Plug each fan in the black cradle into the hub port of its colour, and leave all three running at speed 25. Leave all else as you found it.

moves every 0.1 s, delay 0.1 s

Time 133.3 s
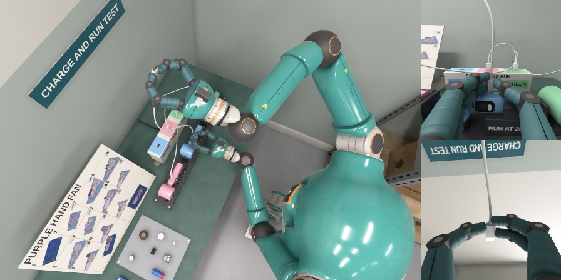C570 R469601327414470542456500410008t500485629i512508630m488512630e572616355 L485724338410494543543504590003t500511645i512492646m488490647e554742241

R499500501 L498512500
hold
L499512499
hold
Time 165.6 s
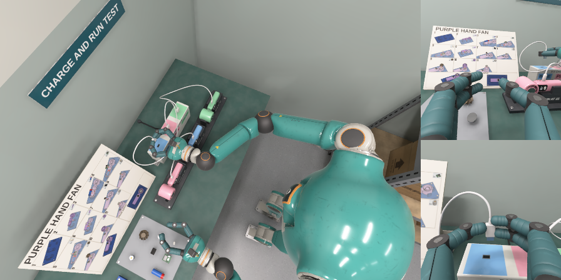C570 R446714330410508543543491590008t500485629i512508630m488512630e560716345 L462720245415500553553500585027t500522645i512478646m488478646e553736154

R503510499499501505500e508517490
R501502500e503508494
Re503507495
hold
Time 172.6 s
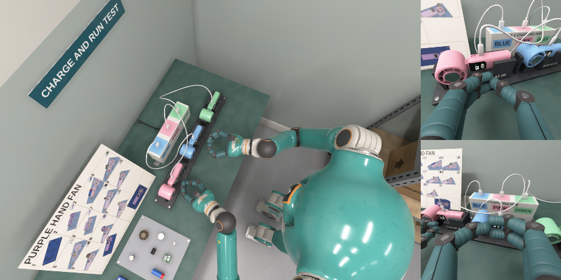C570 R504720335409537518518497598000t500494629i512503630m488503630e612741352 L475736290439547563572500569000t500506645i512495647m488494646e520736184

R528526554498493492500t500504497i500496498m500496498e559472542 Lt500478487i500518491m500515492
R527527553498493491500t500499500i500500501m500500501e555465537 L499501500499500500500t500477486i500519490m500516491
R523526552498494491500t500499501e546459533 Lt500485491i500514493m500511495
R517527550498494491500 Lt500492496i500507497m500505498
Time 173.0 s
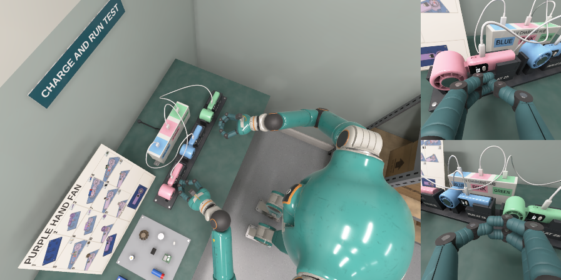C570 R516732359413549508507498600000t500494628i512502630m488502630e636726368 L474736290439548563572500569000t500501643i512498645m488497644e519735184

R499521537498494493500 Lt500499499i500502499m500499500
R482514522498496495500 Lt500502500i500499500m500497501
R482508511499498497500
R492504504500499498500
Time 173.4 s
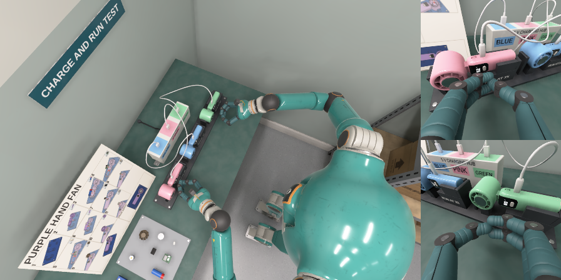C570 R513739370417555501501500600000t500494629i512503631m488503630e634718376 L474736290439548563572500569000t500503644i512496646m488494645e519735184

hold
R500500500
R499501500
hold
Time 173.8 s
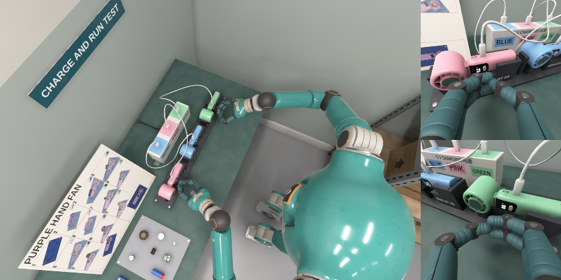C570 R512739371417556501501500600000t500494629i512503631m488503630e633718376 L474736290439548563572500569000t500504644i512496646m488494646e519735184

Lm500501500
hold
hold
hold
hold
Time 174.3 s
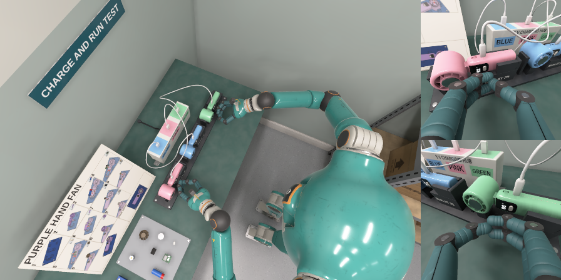C570 R512740371417556501501500600000t500494629i512503631m488503630e633718376 L474736290439548563572500569000t500504644i512496646m488494646e519735184

L500499500
hold
hold
hold
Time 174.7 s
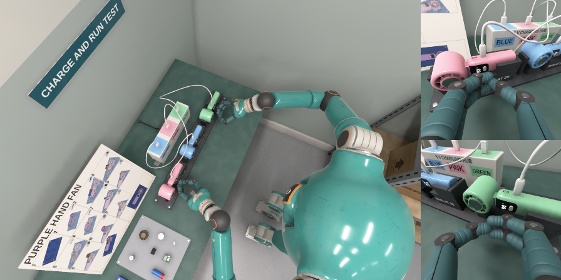C570 R512740371417556501501500600000t500494629i512503631m488503630e633718376 L474736290439548563572500569000t500504644i512496646m488495646e519735184

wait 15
Lt500500499
hold
hold
hold
Lt500499500
R498499501500499500500 L498501501
R494498502499498500500 L494502502501500500500
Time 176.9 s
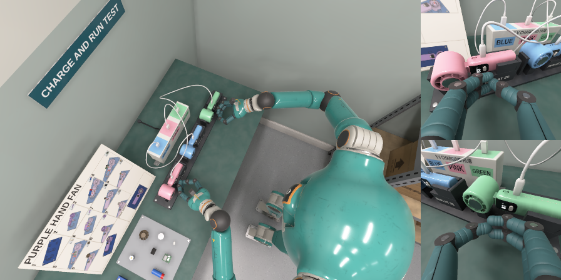C570 R512740371417556500500500600000t500494629i512503631m488503630e633718376 L474736290439548563572500569000t500504643i512496646m488495646e519735184

R491498503499498500500 L491502503
R491499504 L491502503501500500500
R494500503500499500500 L494501503
R497500501 L497500501
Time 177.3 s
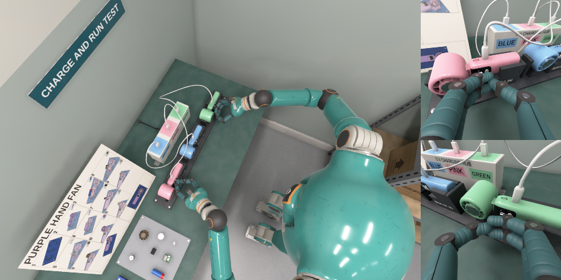C570 R508739372418556498498501600000t500493629i512502630m488503630e630717377 L471737292439547564572499569000t500504644i512497645m488495645e519735185

R499500500 L499500500
R503500498i500501500 L503500498
R506500497 L506500497
R507500497 L507500497
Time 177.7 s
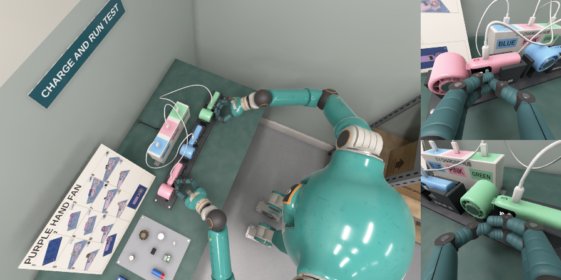C570 R509739371417556498498501600000t500494629i512503631m488503630e631717377 L472736291439547564572499569000t500504644i512496646m488495646e520735184

R506500497 L506500497
Ri500499499
hold
hold
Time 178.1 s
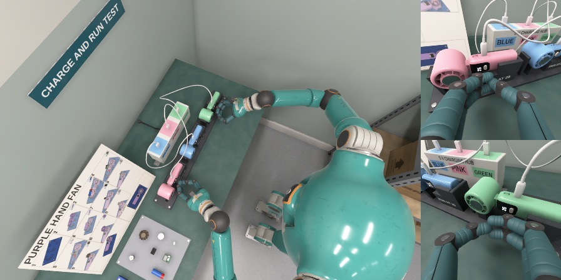C570 R511739371417556498498501600000t500494629i512503630m488503630e633717377 L473736290439547564572499569000t500504644i512496646m488495646e520736184

hold
hold
hold
hold
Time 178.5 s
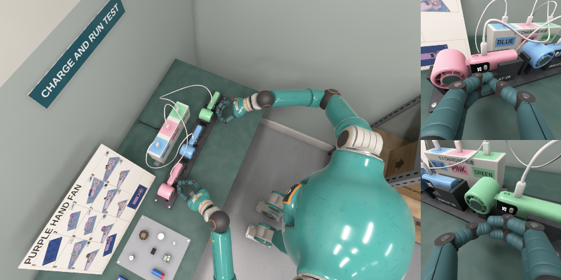C570 R511739371417556498498501600000t500494629i512503630m488503630e633717377 L473736290439547564572499569000t500504644i512496646m488495646e520736184

hold
hold
hold
hold
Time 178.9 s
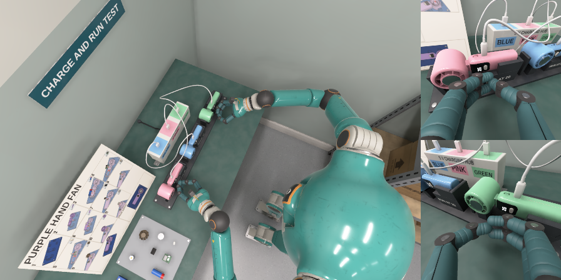C570 R511739371417556498498501600000t500494629i512503630m488503630e633717377 L473736290439547564572499569000t500504644i512496646m488495646e520736184

hold
hold
hold
hold
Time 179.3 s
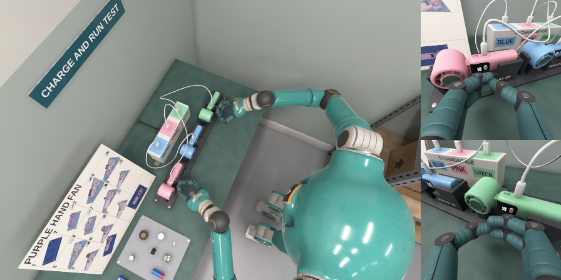C570 R511739371417556498498501600000t500494629i512503630m488503630e633717377 L473736290439547564572499569000t500504644i512496646m488495646e520736184

hold
hold
hold
hold
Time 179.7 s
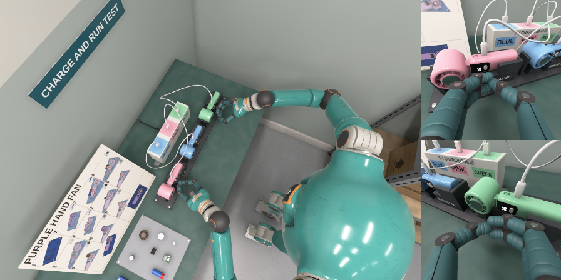C570 R511739371417556498498501600000t500494629i512503630m488503630e633717377 L473736290439547564572499569000t500504644i512496646m488495646e520736184

hold
hold
hold
hold
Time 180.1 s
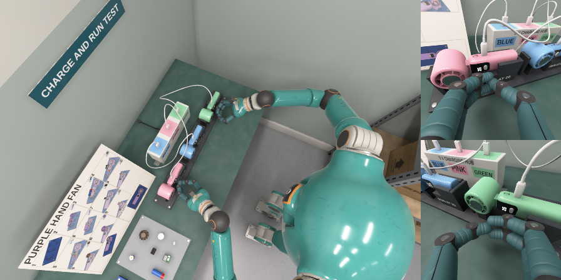C570 R511739371417556498498501600000t500494629i512503630m488503630e633717377 L473736290439547564572499569000t500504644i512496646m488495646e520736184

hold
hold
hold
hold
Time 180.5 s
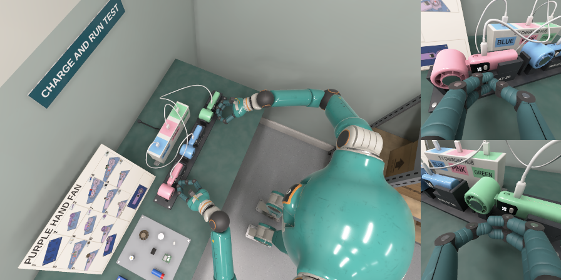C570 R511739371417556498498501600000t500494629i512503630m488503630e633717377 L473736290439547564572499569000t500504644i512496646m488495646e520736184

Lt500499500
hold
hold
Li500501500
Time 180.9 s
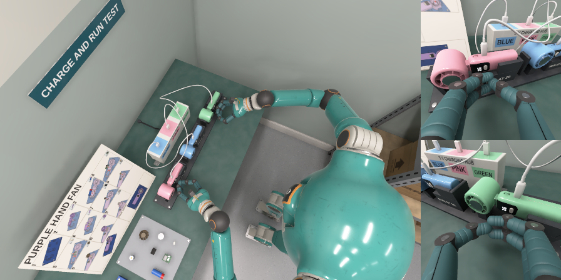C570 R511739371417556498498501600000t500494629i512503630m488503630e633717377 L473736290439547564572499569000t500504644i512496646m488495646e520736184

R502500499 L501499499500500499500
R512498494 L508495495498500496500
R520497486 L514489489496500493500
R512496471501501500500 L510479480495500489500
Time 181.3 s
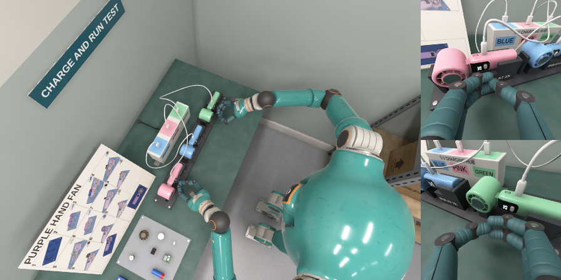C570 R516738368417556498498501600000t500494629i512503630m488503630e637717376 L477734288442552562572497569000t500504644i512496646m488495646e519735183

R497496456e486521488 L503470472493500485500e473476493
R484497449500501500500e469527485 L498466468492500485500e469470493
R478497447e459530481 L496467469493500485500e472470495
R477497447500501500500e455528477 L497473475494500487500
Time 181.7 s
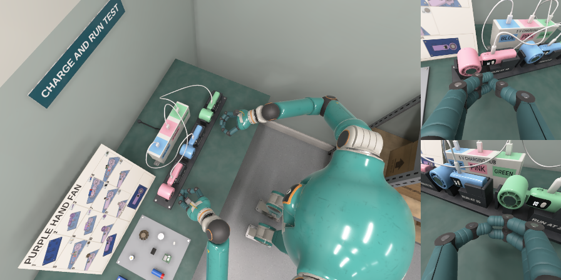C570 R511737346417556499499500600000t500494629i512503630m488503630e626728369 L477721274455570556570489570000t500504644i512496646m488495646e508723180

R477497447e453524474 L498479481495500491500
R473499451e453520472 L498488489497500495500
R470502460e457514474
R471506482500501500500e469505484
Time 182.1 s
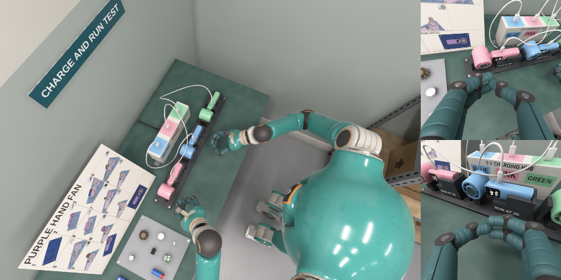C570 R501736327417556500500500600000t500494629i512503630m488503630e606737357 L477715269462576553569486571000t500504644i512496646m488495646e503718180

R475508502
R485506507
R493503504
hold
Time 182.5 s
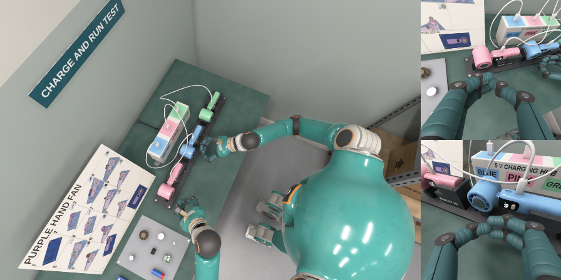C570 R491739326417556501501500600000t500494629i512503630m488503630e601737356 L477715269461576553569486571000t500504644i512496646m488495646e503718180

hold
hold
hold
hold
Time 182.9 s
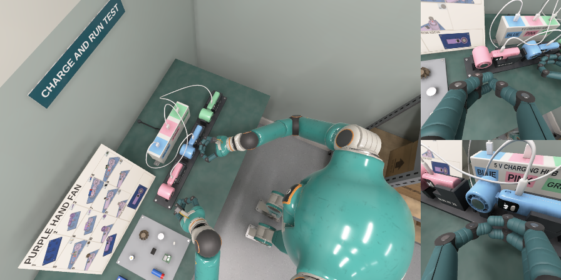C570 R491739326417556501501500600000t500494629i512503630m488503630e601737356 L477715269461576553569486571000t500504644i512496646m488495646e503718180

hold
hold
hold
hold
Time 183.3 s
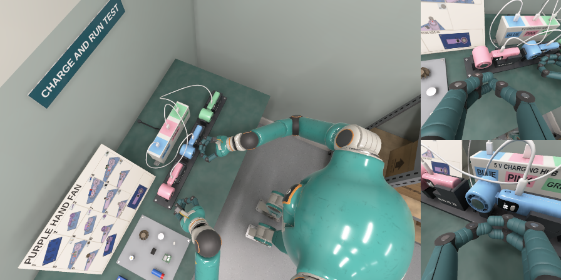C570 R491739326417556501501500600000t500494629i512503630m488503630e601737356 L477715269461576553569486571000t500504644i512496646m488495646e503718180

hold
hold
hold
hold
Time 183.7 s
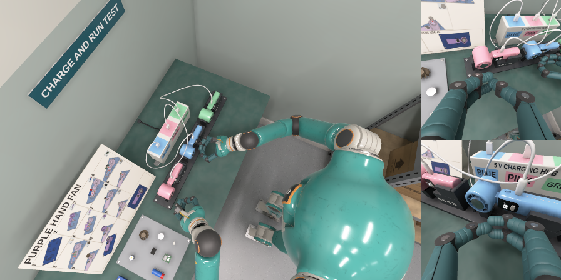C570 R491739327417556501501500600000t500494629i512503630m488503630e601737356 L477715269461576553569486571000t500504644i512496646m488495646e503718180

hold
hold
hold
hold
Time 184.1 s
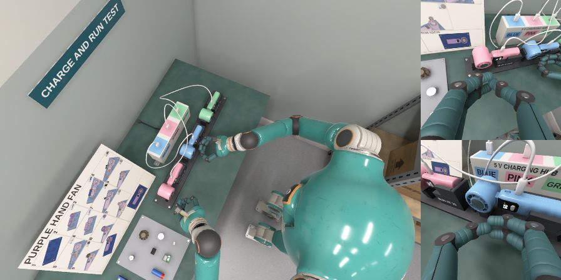C570 R491739327417556501501500600000t500494629i512503630m488503630e601737356 L477715269461576553569486571000t500504644i512496646m488495646e503718180

R497500502500499500500
R494500504499498501500
R493500505499498501500
R493500504
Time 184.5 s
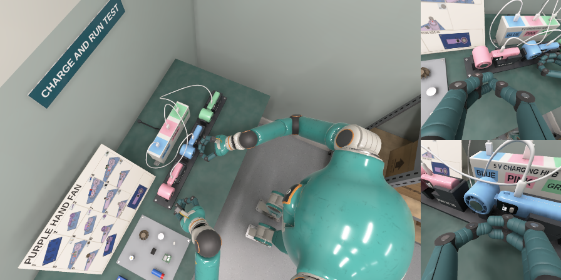C570 R489739328417556499499501600000t500494629i512503630m488503630e600736357 L477715269461576553569486571000t500504644i512496646m488495646e503718180

R493500503
R494500502
R496500502
R498500501 L500500500
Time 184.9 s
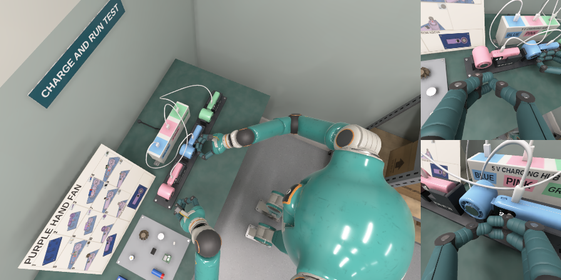C570 R488739329417556498499501600000t500494629i512502629m488503630e599735357 L477715269461576553569486571000t500504644i512496646m488495646e504718180

R501500499
R505500498
R507500497
R507500497
